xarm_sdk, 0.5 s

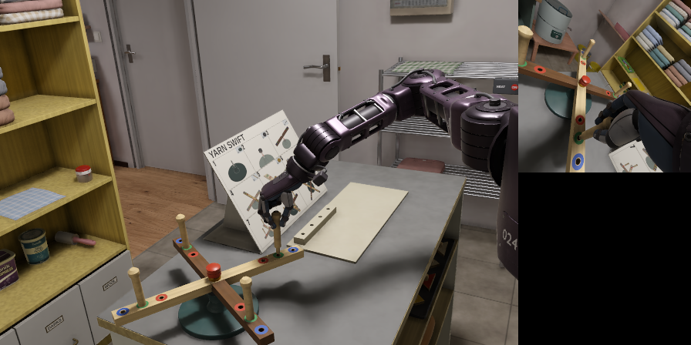R 375 -429 173, 3 -2 -100, 97 -23 3, 7, tips 13 28 104, 20 46 105, 4 49 105, -9 36 47, -18 35 43. Base. Camera 532 480 666, -13 -92 -38, -98 17 -7
arm.set_servo_cartesian([375.4, -429.0, 173.1, 178.3, 0.8, 76.6])
arm.set_gripper_position(70)
arm.move_thumb(12.6, 28.4, 104.4)
arm.move_index(20.3, 45.8, 105.4)
arm.move_middle(4.3, 49.4, 105.2)
arm.move_ring(-8.7, 35.6, 47.1)
arm.move_little(-18.4, 35.4, 42.6)
base.move(0.0, 0.0, 0.0)

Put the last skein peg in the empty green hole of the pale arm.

arm.set_servo_cartesian([375.5, -428.2, 165.1, 178.3, 0.8, 76.6])
arm.set_gripper_position(0)
arm.move_thumb(13.7, 42.4, 100.1)
arm.move_index(18.3, 38.5, 102.5)
arm.move_middle(5.2, 41.4, 102.1)
arm.move_ring(-9.0, 35.1, 47.4)
arm.move_little(-18.1, 35.6, 42.3)
base.move(0.0, -0.1, 0.0)
